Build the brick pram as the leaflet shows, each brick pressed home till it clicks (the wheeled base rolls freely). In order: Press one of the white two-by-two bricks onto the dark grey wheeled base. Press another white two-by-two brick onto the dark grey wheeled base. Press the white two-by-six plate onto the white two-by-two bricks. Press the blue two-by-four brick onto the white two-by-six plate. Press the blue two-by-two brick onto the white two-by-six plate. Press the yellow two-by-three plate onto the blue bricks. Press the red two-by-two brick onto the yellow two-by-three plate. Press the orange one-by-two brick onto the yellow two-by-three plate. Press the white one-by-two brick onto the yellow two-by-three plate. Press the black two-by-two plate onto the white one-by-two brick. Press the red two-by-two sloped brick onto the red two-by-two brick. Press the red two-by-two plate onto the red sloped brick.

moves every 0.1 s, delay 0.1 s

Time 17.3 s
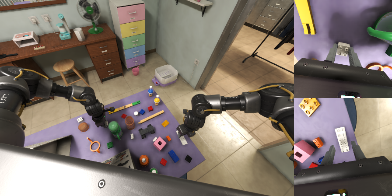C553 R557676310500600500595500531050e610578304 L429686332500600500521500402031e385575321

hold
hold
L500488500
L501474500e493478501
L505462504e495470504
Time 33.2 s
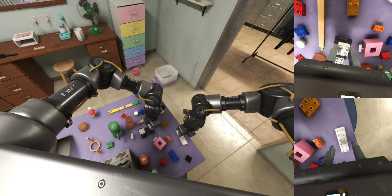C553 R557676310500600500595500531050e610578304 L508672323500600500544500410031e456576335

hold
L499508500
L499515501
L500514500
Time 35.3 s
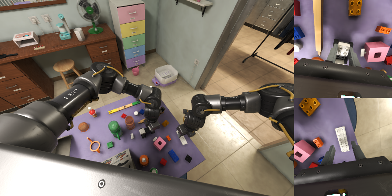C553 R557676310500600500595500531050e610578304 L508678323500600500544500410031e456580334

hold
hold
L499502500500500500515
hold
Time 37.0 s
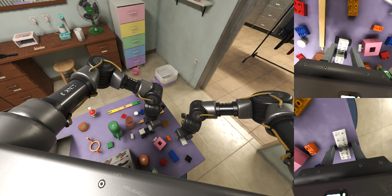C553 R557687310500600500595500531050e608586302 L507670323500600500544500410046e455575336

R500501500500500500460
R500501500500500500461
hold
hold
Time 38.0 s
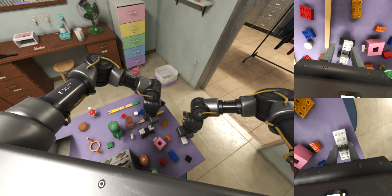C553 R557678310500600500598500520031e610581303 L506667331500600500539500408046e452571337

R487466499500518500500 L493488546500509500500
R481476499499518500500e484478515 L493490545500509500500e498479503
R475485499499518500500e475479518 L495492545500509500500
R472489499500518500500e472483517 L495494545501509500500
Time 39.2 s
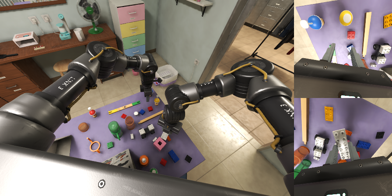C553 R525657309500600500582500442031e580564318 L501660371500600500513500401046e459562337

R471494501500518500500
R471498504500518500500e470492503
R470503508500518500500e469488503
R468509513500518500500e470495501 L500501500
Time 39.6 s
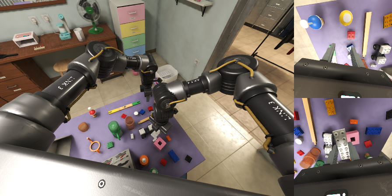C553 R514657310500600500566500425031e567562319 L501660371500600500513500401046e458562337

R467516519500518500500
R468521522500517501500
R476525518501513501500e479522495
R486524511501508500500e487520495
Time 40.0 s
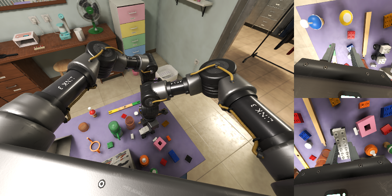C553 R502664318500600499547500412031e556569317 L501660371500600500513500401046e459562337

R495516504
hold
hold
R500501500
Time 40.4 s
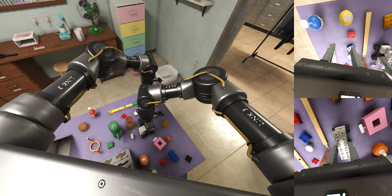C553 R500668319500600500545500411031e554572316 L501660371500600500513500401046e459562337

hold
R500505500
R500511499
R500514499
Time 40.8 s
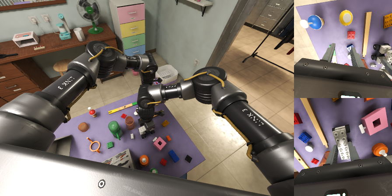C553 R500670319500600500545500411031e554573316 L501660371500600500513500401046e459562337

R500510500
R500506500
hold
hold
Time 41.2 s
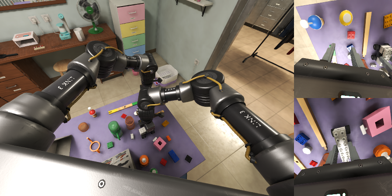C553 R500672319500600500545500411031e553575315 L501660371500600500513500401046e459562337

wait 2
R500502499500501500500
R500503499
R500504500
hold
R500503500
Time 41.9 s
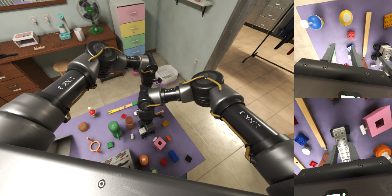C553 R500673319500600500544500410031e553576315 L501660371500600500513500401046e459562337

hold
hold
R500500500
R500497500
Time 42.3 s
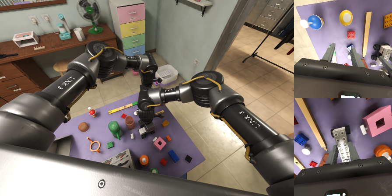C553 R500673319500600500544500410031e553576315 L501660371500600500513500401046e459562337

R500493500
R500491500
R500491500
R500492500
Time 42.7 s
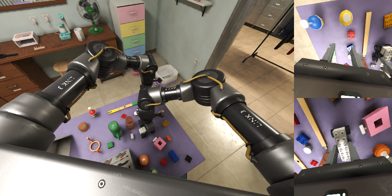C553 R500670319500600500544500410031e554574316 L501660371500600500513500401046e459562337

R500495500
R500498500
hold
hold
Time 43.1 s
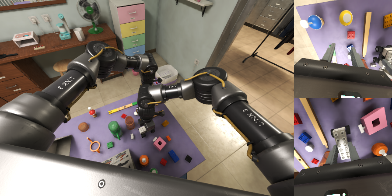C553 R500668319500600500544500410031e554573316 L501660371500600500513500401046e459562337

hold
R497508498
R494514496
R495513497
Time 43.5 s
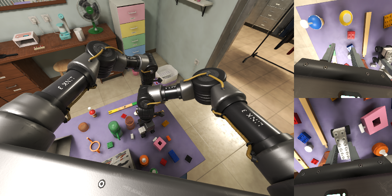C553 R499671318500600500544500410031e553575315 L501660371500600500513500401046e459562337

R498508499
hold
R500502500
hold
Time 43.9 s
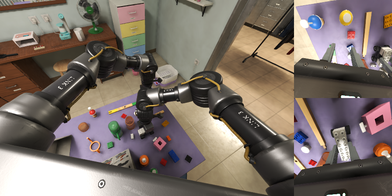C553 R499672318500600500544500410031e552576315 L501660371500600500513500401046e459562337

hold
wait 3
R500503500
R500504500
hold
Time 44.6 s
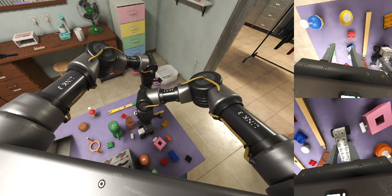C553 R499673318500600500544500410031e552576315 L501660371500600500513500401046e459562337

hold
hold
R500504500
R500507500
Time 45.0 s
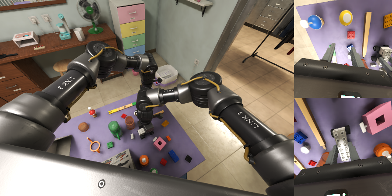C553 R499673318500600500544500410031e552577315 L501660371500600500513500401046e459562337

R500510500
R500513500
R501513500
hold
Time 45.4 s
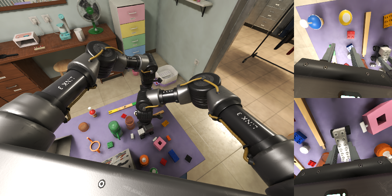C553 R498674318500600500544500410031e551578315 L501660371500600500513500401046e459562338

R501506501
R501502500
R501501500
hold
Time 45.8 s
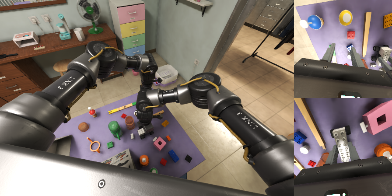C553 R499674318500600500544500410031e552577314 L501660371500600500513500401046e459562337

hold
hold
R500501500
hold
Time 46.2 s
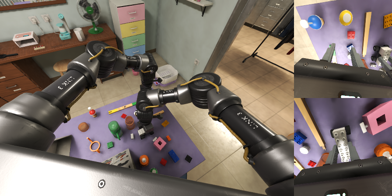C553 R499674318500600500544500410031e552577315 L501660371500600500513500401046e459562337

hold
R503501501
R505501503
R508501504
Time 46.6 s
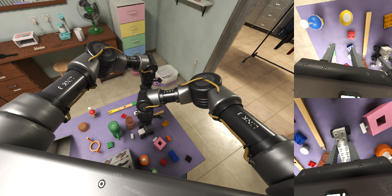C553 R500674318500600500544500410031e553577315 L501660371500600500513500401046e459562337

R509501505
R508501504
R506501503
R503501501
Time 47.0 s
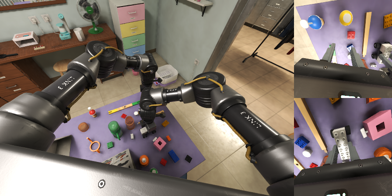C553 R503674320500600500544500410031e556577315 L501660371500600500513500401046e459562337

hold
hold
R500501500500500500515
hold
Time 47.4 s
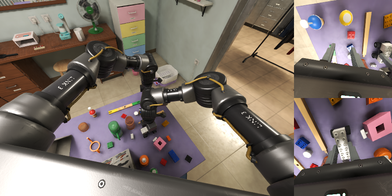C553 R503674320500600500544500410033e556577315 L501660371500600500513500401046e459562337

hold
hold
hold
hold
R500495500500498500503
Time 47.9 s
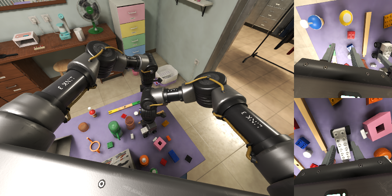C553 R503674320500600500544500410046e556577315 L501660371500600500513500401046e459562337

R500483500500494500500e503479505
R502477497500489500500
R505481491500484500500
R507490485500482500500
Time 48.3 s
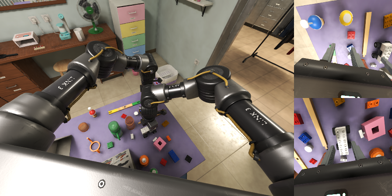C553 R504667319500600500556500417049e558570317 L501660371500600500513500401046e459562337

R509498483500482500500
R510503481499482500500
R510504481500482500500
R510504481500481500500
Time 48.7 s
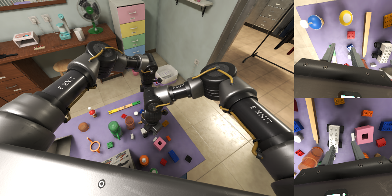C553 R508666310500600500578500438049e561569317 L501660371500600500513500401046e459562337

R511504481500481500500
R512504481500482500500
R512504482500482500500
R512503483499482500500e505494501
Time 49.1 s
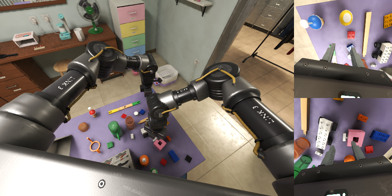C553 R513667303500600500590501457049e563569318 L501660371500600500513500401046e459562337

R513503484499482500500e506494501
R514503484500482500500e506494501
R515503484500482500500
R515502486500482500500
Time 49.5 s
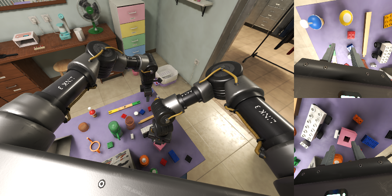C553 R519668296500600500599500486049e566568318 L501660371500600500513500401046e459562337

R517501487500482500500
R517501487500482500500
R518501487500481500500
R518502488500481500500
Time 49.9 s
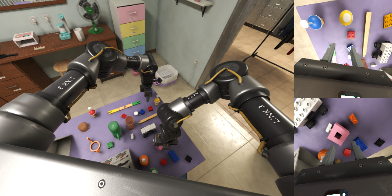C553 R525668291500600500600500509049e571568318 L501660371500600500513500401046e459562337

R518501488500482500500
R518501488500482500500
R519501488500482500500
R519503488500482500500
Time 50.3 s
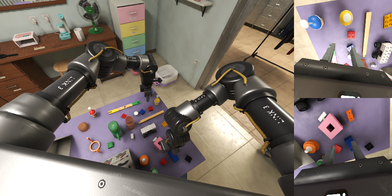C553 R534668286499600500593501538049e576569317 L501660371500600500513500401046e459562337

R519507488500482500500e518509495
R515513490500485500500e519517493
R510519494500490500500e516522491
R506519497500495500500e512519492
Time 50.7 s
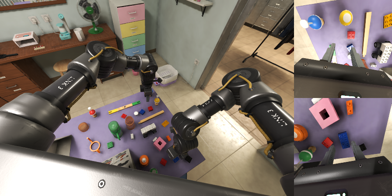C553 R539673282499600500584501554049e584576314 L501660371500600500513500401046e459562337

R502511499500498500500e506509496
hold
hold
hold
